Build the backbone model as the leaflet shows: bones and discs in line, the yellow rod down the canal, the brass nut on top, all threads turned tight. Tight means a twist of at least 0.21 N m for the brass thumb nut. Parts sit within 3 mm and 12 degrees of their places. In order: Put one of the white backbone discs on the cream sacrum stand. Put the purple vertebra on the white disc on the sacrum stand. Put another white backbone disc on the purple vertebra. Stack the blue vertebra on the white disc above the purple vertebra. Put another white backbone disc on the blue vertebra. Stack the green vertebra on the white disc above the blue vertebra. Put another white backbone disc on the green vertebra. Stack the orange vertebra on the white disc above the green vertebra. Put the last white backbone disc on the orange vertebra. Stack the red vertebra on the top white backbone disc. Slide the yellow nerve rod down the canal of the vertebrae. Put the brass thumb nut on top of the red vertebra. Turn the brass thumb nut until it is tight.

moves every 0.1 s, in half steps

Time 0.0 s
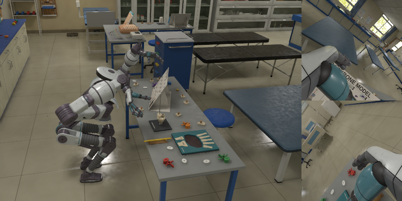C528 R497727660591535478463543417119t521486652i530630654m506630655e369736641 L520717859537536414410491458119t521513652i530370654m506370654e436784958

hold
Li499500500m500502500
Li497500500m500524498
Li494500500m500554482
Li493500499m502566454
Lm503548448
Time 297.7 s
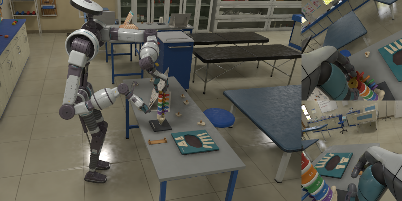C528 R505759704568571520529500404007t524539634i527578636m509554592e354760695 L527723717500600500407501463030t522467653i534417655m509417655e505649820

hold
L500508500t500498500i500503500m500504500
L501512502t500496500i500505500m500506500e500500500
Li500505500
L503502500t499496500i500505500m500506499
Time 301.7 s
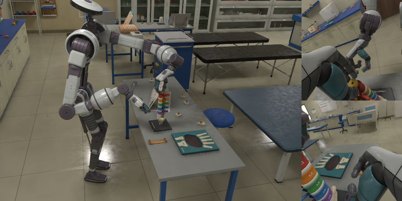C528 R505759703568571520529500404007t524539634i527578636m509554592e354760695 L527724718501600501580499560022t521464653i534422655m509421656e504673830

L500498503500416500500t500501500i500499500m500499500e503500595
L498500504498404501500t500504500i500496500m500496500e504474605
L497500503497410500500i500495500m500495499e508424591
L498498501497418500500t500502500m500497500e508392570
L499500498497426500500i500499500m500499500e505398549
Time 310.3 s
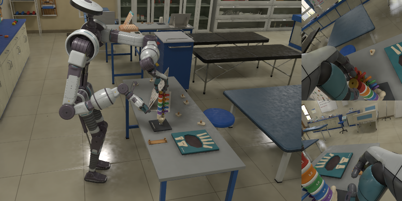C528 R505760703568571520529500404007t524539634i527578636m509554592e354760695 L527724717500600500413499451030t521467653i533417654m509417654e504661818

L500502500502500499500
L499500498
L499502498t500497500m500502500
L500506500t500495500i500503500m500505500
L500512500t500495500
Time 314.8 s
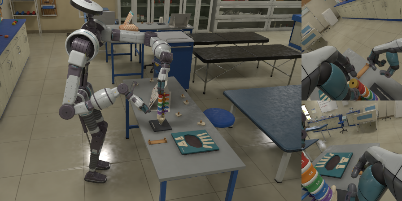C528 R505760704568571520529500404007t524539634i527578636m509554592e354760695 L527724717500600502503498600030t522468653i534417655m509417655e506662852

L499498498499430498500t500499500e501428526
L497498500499432498500t499499500
L497500500499432498500i499500500
L497502500499432498500
L500500500499430498500e503488482
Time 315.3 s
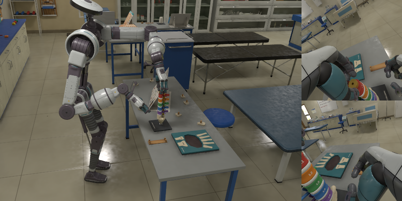C528 R505760704568571520529500404007t524539634i527578636m509554592e354760695 L527723717500600501452499588030t521467653i534417655m509417655e506651854

L500502500502422499500
L500500497502410499500
L499500496502400499500e504506425
L499500496503394497500
L500500497503392497500e498508391
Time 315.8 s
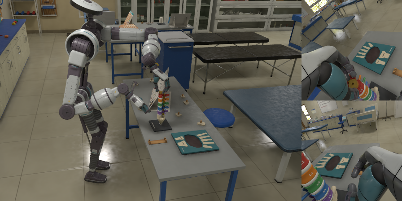C528 R505759704568571520529500404007t524539634i527578636m509554592e354760695 L527723717499600499404499529030t521467653i533417655m509417655e507651841

L500502497504390499500
L500500497504398499500e491522389
L499500498504416499500
L500500500506442498500
L498500501504470499500
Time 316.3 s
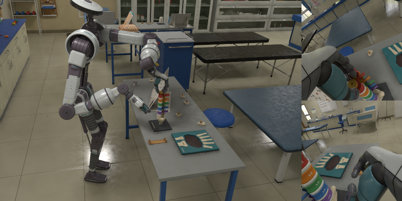C528 R505760703568571520529500404007t524539634i527578636m509554592e354760695 L527723717500600499411499454030t521467653i533417655m509417655e505657819

hold
hold
hold
L501506502t500498500i500502500m500503500
L501512502t500494500i500506500m500506500
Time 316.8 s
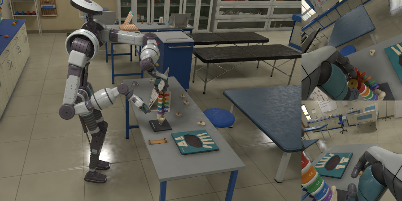C528 R505760703568571520529500404007t524539634i527578636m509554592e354760695 L527724717500600500413500451027t521466653i533418655m509418655e505658818

L501512502m500506500
Lt500499500i500506500m500507500
Li500506499m500507499
L501502502500502500500t500495499i500502499m500502499
L500502500500512500500t501489498i500503499m500503498
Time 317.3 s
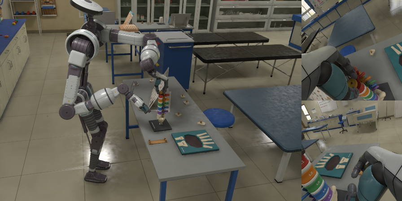C528 R505760704568571520529500404007t524539634i527578636m509554592e354760695 L527725717500600500413500452020t521465654i534424655m509424655e505659818

L497500500500528500500t501484496i499504498m499504497e504482523
L500500500500558500500
L501500502500588500500t501486496i499506498m500506497e513466585
L501500504498606501500
L501498504498610501500m500506498e507478611
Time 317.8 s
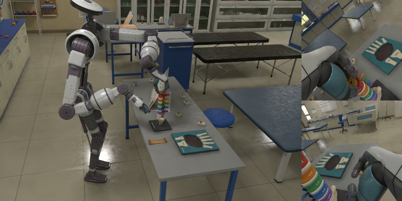C528 R505760703568571520529500404007t524539634i527578636m509554592e354760695 L527725717500600502400500504017t523461653i534424654m509424654e507653832

L503498503496610501500t499488497
L501498502496606501500e496488596
L503498503496596501500e495482573
L501496502496584501500e495468549
L501498502497576503500
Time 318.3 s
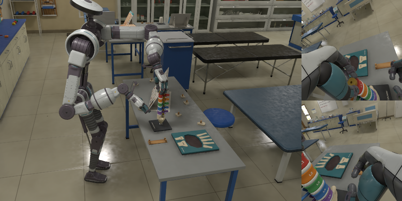C528 R505760704568571520529500404007t524539634i527578636m509554592e354760695 L527726718501600502443499582017t523461653i534424654m508424655e506648851

L503498500497570503500
L503496500497566503500
L503496500497564503500t497488497
L503496500498564501500
L503496500498566501500e499582490
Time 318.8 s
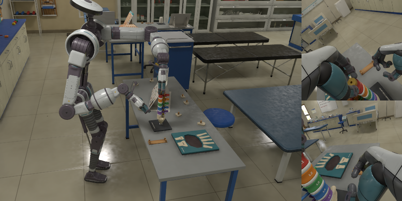C528 R505760703568571520529500404007t524539634i527578636m509554592e354760695 L527726718501600501496499600017t522461653i534424654m508424655e506651853

L503496500498566501500e494612478
L503498500498572501500e490624458
L503498500500582500500
L502498499501588502500
L502496499501580502500
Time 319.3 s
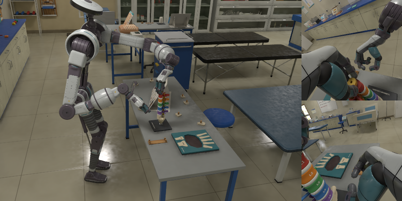C528 R505759704568571520529500404007t524539634i527578636m509554592e354760695 L527726718501600500553499585017t521460653i534423655m508423655e505673842

L502498499501562502500
L502498499501536502500
hold
hold
hold
hold
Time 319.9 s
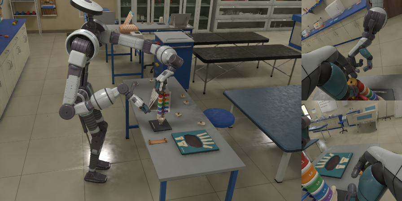C528 R505760704568571520529500404007t524539634i527578636m509554592e354760695 L527726718500600501575500566017t521460653i534423655m508423655e504674832

hold
L500494500499500498500t499492498i499505499m500505498
L499490498t500498500i500502500m500502500
L499488498499494498500t500501500i500499500m500499500
L497488500500480500500
L498494501500450500500t500500499i500499499m500498499e503494558
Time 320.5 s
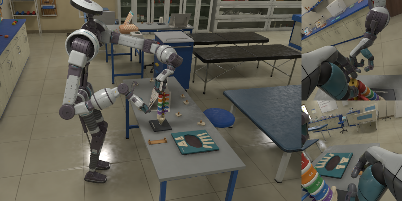C528 R506759703568571520529500404007t524539634i527578636m509554592e354760695 L527724717501600500571499570020t521462654i535422655m508423655e504673835

L498500501500422500500i500499500m500498500
L500500503498412501500t501503500i500496500m500496500e507446590
L497498503496416501500t501505500i500495500m500495500e508402576
L498496501497424500500t501505500i499497500
L496502498497430500500t500502500e502422538
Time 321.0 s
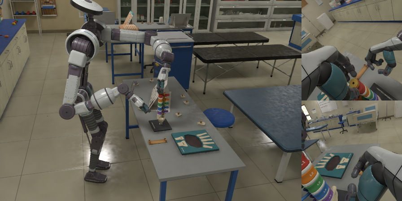C528 R506759704568571520529500404007t524539634i527578636m509554592e354760695 L527723718501600501511499599029t522467653i534417655m508417655e506658852

L496506498497434500500
L500500500497436500500m501500500
L500498500497436500500
L498500501500436500500
L497500500502436499500
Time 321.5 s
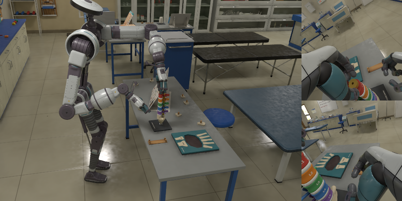C528 R505760704568571520529500404007t524539634i527578636m509554592e354760695 L527724718500600500457500590030t522467653i534417655m509417655e506647854

L499500498502428499500
L500502497502418499500e503504458
L500502497502410499500
L500502497502402499500e503504421
L499504498502398499500
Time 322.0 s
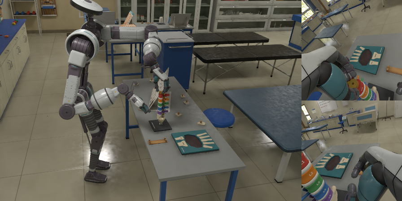C528 R505760704568571520529500404007t524539634i527578636m509554592e354760695 L527724717499600499408499540030t522467653i534417655m510417655e507648843

L500502497503396497500e499512392
L500500497504402499500
L497500497504418499500
L497500500504444499500e493512434
L498500501504472499500
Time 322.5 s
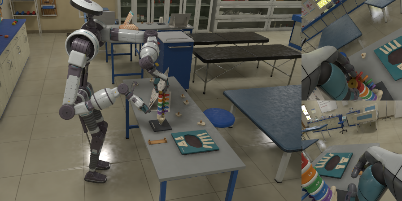C528 R505760703568571520529500404007t524539634i527578636m509554592e354760695 L527724717500600498406500467030t522467653i534417655m509417655e506653823

hold
hold
hold
L502508499503500500500t500498500i500502500m500502500
L502514499t500494500i500505500m500506500
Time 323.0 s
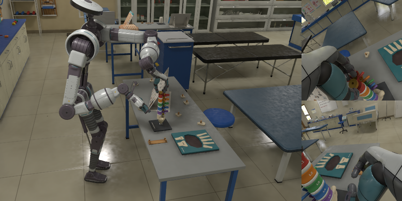C528 R505760704568571520529500404007t524539634i527578636m509554592e354760695 L527724717501600500407500463029t522467653i534418655m509417655e506652821

Li500505500
Lt500495500i500506500m500506500
Lt500501500i500506500m500501500
L501500502501502502500i500506499
L500502500501512502500t500493498i500502499m499504498
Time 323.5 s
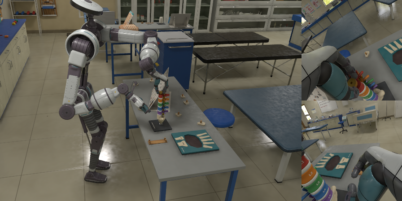C528 R505760704568571520529500404007t524539634i527578636m509554592e354760695 L527725717501600501407501463021t522465654i534424655m510422655e505653821

L500500500500528500500t500488497i499502499m499505498
L498500501498558501500t500490498i499501499e506480559
L500500503498586501500t500490498i499503499
L500498503498604501500t500490498i499504499e506476604
L500500503497608500500t500488497m500505498
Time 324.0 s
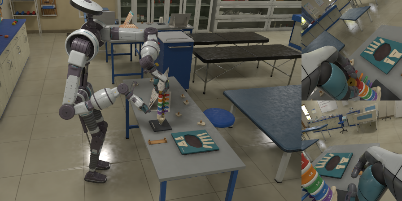C528 R505760703568571520529500404007t524539634i527578636m509554592e354760695 L527726717500600502401500517019t522463653i533424655m509423655e507649835

L501498504496604501500t500488497i499506498m500506498e499488599
L501498504497600503500t500487497
L503498503497590503500e495472558
L501498502497578503500t499488497
L501496502497570503500e497482524
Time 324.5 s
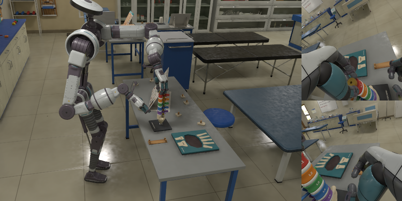C528 R505760703568571520529500404007t524539634i527578636m509554592e354760695 L527726717501600502440499580019t523462654i534424655m509423655e506644851

L503498500497566503500
L504496502496564501500
L504496502497562503500
L503496500497562503500e500570497
L503496500498568501500e497610484
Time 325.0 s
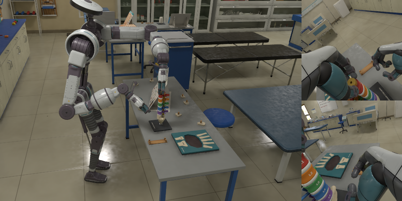C528 R505759703568571520529500404007t524539634i527578636m509554592e354760695 L527726718501600501497499600019t522462654i534424655m509422655e506651853

L503496500498574501500e491636465
L503498500500580503500e491612441
L504498499501588502500
L503498497501592502500
L503496497501584502500
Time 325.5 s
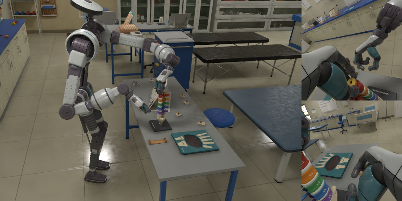C528 R505759704568571520529500404007t524539634i527578636m509554592e354760695 L527726718501600500562500578019t522462654i534423655m509422655e505673839

L502498499501566502500e498490419
L502496499503540500500
hold
hold
L500496500500500500500
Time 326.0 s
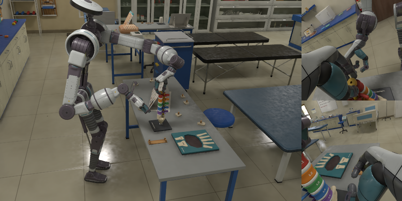C528 R505760704568571520529500404007t524539634i527578636m509554592e354760695 L527726718500600501583500555018t522462654i534423655m509422655e504672828

hold
hold
L502494499t499494498i500503499m500504498
L502490499499498498500t500501500i500501500m500501500
L502486499499490498500i500499500m500499500
L500486500500478500500
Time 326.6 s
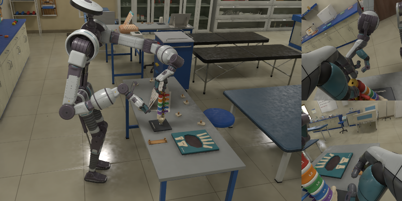C528 R505759703568571520529500404007t524539634i527578636m509554592e354760695 L527724717501600500582499557021t522464654i534422655m509421655e504671829

L501494502500448500500t500500499i500499500m500499500
L500500503500418500500t500501500i500499500m500498500e504498592
L498500504498406501500t500505500i500495500m500495500e504474605
L498498504496410501500i500495499
L498500501497416500500t499503500i499496500m500498500e501456574
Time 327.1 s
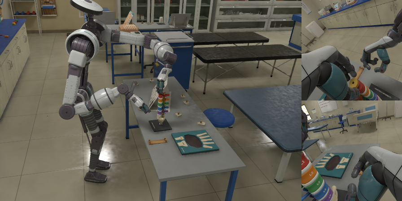C528 R505759704568571520529500404007t524539634i527578636m509554592e354760695 L527724718500600501526499596030t522467653i534417654m509417655e505667847

L496502498497424500500i500499500m500500499
L497498497497430500500e502440536
L497500500497434500500e501438523
L498500501499434498500t500499500
L498502501500434500500
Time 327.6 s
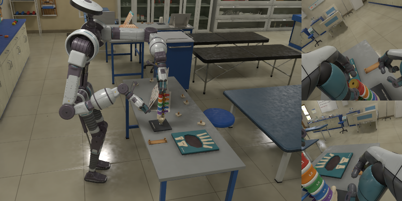C528 R505759703568571520529500404007t524539634i527578636m509554592e354760695 L527723718500600500473500596030t522467653i534417655m509417654e506654855

L499504498500432500500
L499502498500430500500
L499502498502422499500e505498466
L500500500502414499500
L500500497503402497500
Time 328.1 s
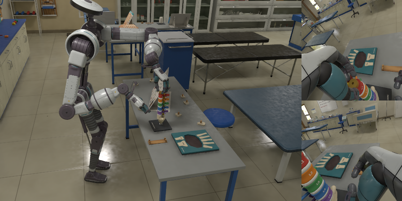C528 R505760704568571520529500404007t524539634i527578636m509554592e354760695 L527724718499600499416499554029t522467653i534417655m509417654e506653850

L500502497503392497500e502508402
L499502496504386499500
L500500497504384499500e493516379
L499502498504398499500
L499502498506418498500e489492406
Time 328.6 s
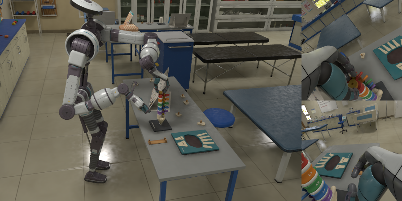C528 R505760703568571520529500404007t524539634i527578636m509554592e354760695 L527724717499600498404499472029t522467653i534417655m509417654e506658826

L497500500506448498500e492474436
L500496500504476499500
L498500501
hold
hold
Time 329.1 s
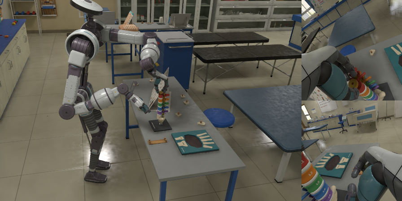C528 R505760704568571520529500404007t524539634i527578636m509554592e354760695 L527724717500600499413500450029t522467653i534417655m509417654e505655818

L500506500t500497500i500502500m500502500
L500512500503500500500t500494500i500505500m500505500
Li500505500
L501504502t499500500i500505500m500505500
Lt500501499i500505500m500505500
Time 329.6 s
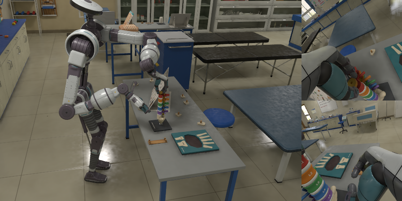C528 R505760703568571520529500404007t524539634i527578636m509554592e354760695 L527725717500600501413500451022t521465654i534422655m509422655e505656817

L501502502500502500500i500505500m500501500
L500502500500512500500t500495499i499501500
L497500500500528500500t500490498i499501499m500501499
L498500501500562500500t501486497i499503498m500504498e510474560
L500500503498592501500i499506498m500505498e512466590
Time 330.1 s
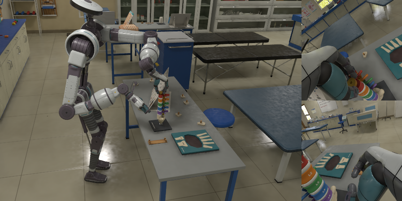C528 R505760703568571520529500404007t524539634i527578636m509554592e354760695 L527725717500600502403501477019t522463653i534423655m509423654e506654822

L501498504498610501500i499507498
L501498504496614501500e505480615
L501498502496612501500t499489497
L501496502496608501500e498488595
L501498502496594501500e495480571
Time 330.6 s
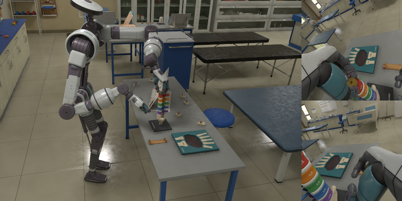C528 R505760704568571520529500404007t524539634i527578636m509554592e354760695 L527726717501600502424499566019t523462653i534423655m509424654e507648846

L501496502496580501500e495470546
L501496502497572503500
L501498502497568503500
L501496502497566503500
L501496502497562503500
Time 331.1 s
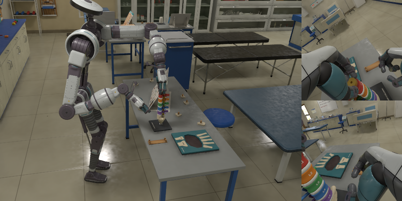C528 R505760703568571520529500404007t524539634i527578636m509554592e354760695 L527726718501600501475499597018t522462653i534423655m509423654e506645853

L503496500498562501500
L502496499498566501500e498594491
L500496500498570501500e493626477
L501498502500574503500e491626460
L501498502501582502500
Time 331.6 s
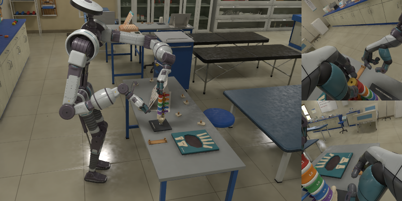C528 R506760704568571520529500404007t524539634i527578636m509554592e354760695 L527726718501600500533500594018t522461653i534422655m509423654e505668849

L502498499501590502500
L502496499500590500500t499492498m499506497
L500498500500578500500e496494410
L500498500503556500500
L500496500503528500500
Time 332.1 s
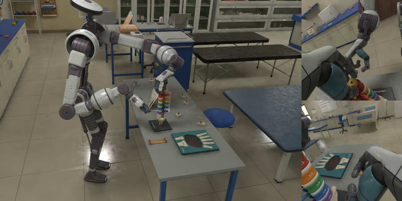C528 R506759703568571520529500404007t524539634i527578636m509554592e354760695 L527726718500600500583500556017t521461653i534423655m508424654e504672830

hold
hold
hold
L500496500t500493498i499506498m500504499
L500494500500498500500t500497499i500502499m500502499
L500490503500492500500t500501500i500499500m500500499
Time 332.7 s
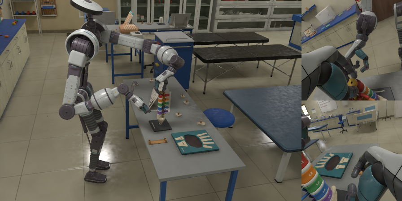C528 R505760703568571520529500404007t524539634i527578636m509554592e354760695 L527725718500600500583500555018t521461653i534423655m508424654e504672828

L500490503500478500500m500499500
L500492503500448500500t500501500i500499500m500499500
L500500503500418500500i500499500m500499500e505496594
L500500503500406500500t500503500i500497500m500497500e506472604
L500500503497410500500t500503500i500496500m500497500
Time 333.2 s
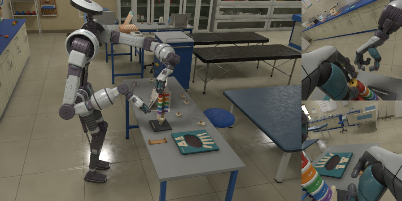C528 R505760704568571520529500404007t524539634i527578636m509554592e354760695 L527724718500600502547498588023t521463653i534420655m508420654e505669843

L497500500497416500500i500497500m500498500e501456574
L496502498497420500500
L496500498497424500500m500499500e499466541
L497502500497428500500t500501500e495514531
L498504501499426498500e493546517
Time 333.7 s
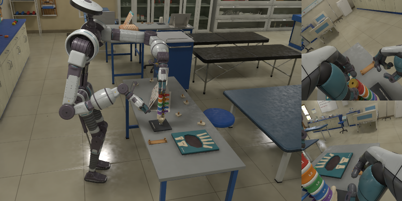C528 R505760703568571520529500404007t524539634i527578636m509554592e354760695 L527724718499600501482499598027t521466653i534418655m508418654e505662855

L501502502499422498500
L500498500500420497500m501499501
L497500497500414497500
L496504495502408499500
L499502496502400499500
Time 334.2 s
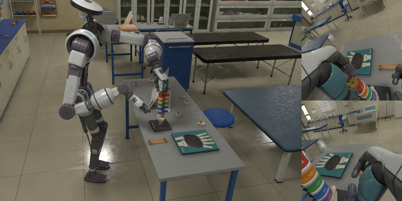C528 R505760704568571520529500404007t524539634i527578636m509554592e354760695 L527724718499600500422499562029t521466653i534418655m509417655e505669851

L500502497503392497500e502514402
L500504497503386497500
L499502496506384498500e494504375
L497502497506396498500e497468384
L497498497506416498500e498440403
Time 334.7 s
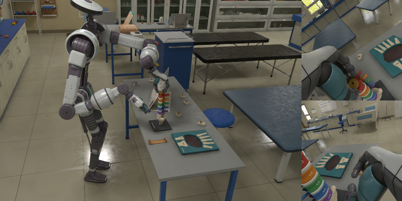C528 R505760703568571520528500404007t524539634i527578636m509554592e354760695 L527724717499600499403499474029t521466653i534418655m509417655e504670826

L500500500504444499500e497448436
L501500502504472499500
hold
hold
hold
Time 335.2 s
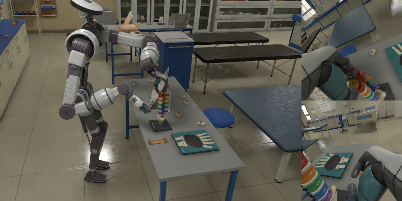C528 R505760704568571520529500404007t524539634i527578636m509554592e354760695 L527724717500600500413500450029t521466653i534418655m509417655e504664818

L499504498t501500501i499503500m500503500
L499508498498502501500t501496501i499506500m500506500
L499508498m500506500
Lt500494500i500506500m500506500
Lt500499499i500501499m500502499
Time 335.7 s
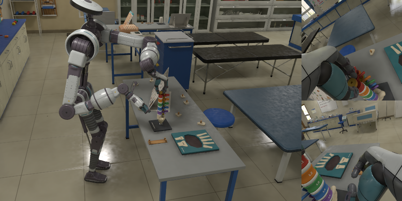C528 R505760703568571520529500404007t524539634i527578636m509554592e354760695 L527725717500600500413500451021t522464654i533422655m509422655e504665818

L500500500500502500500t500495498i500503499m500503498
L499500498500512500500t501490497i499504498m499504497e505474509
L500500500500526500500t501489497i499505498m499505498e510450521
L500498500500558500500t500492498i499504499m500504499e513444552
L500498500498588501500t500492498e512474587
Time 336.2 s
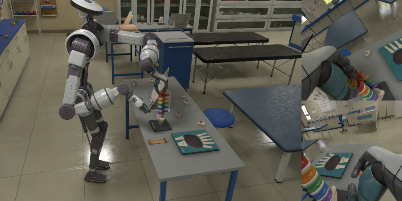C528 R505760703568571520529500404007t524539634i527578636m509554592e354760695 L527726717500600501405500469018t522462653i533424654m509424654e505657823

L500498503497606500500
L500498503496608501500t501491498i500504499m500505498
L500498503496608501500t501490498i499505499e500490606
L500498500496608501500t500489497m500506497
L500496500496598501500i499506498e495490576
